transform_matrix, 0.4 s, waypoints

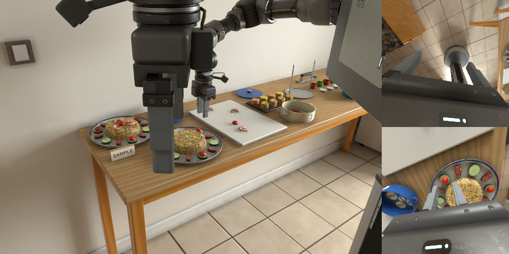R 480 -412 106, 1 -1 -100, -51 86 -1, 34. L 514 370 441, 0 0 -100, 0 -100 0, 110. Camera 477 669 604, 4 -89 -46, -100 -5 1
right matrix: -0.860 -0.510 0.006 0.480 -0.510 0.860 -0.006 -0.412 -0.002 -0.008 -1.000 0.106; gripper: 0.034
left matrix: 1.000 0.000 -0.001 0.514 0.000 -1.000 -0.001 0.370 -0.001 0.001 -1.000 0.441; gripper: 0.110

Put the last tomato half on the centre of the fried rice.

right matrix: -0.847 -0.531 0.004 0.343 -0.531 0.847 -0.006 -0.501 0.000 -0.007 -1.000 0.067
left matrix: 1.000 0.000 -0.001 0.514 0.000 -1.000 -0.001 0.369 -0.001 0.001 -1.000 0.441
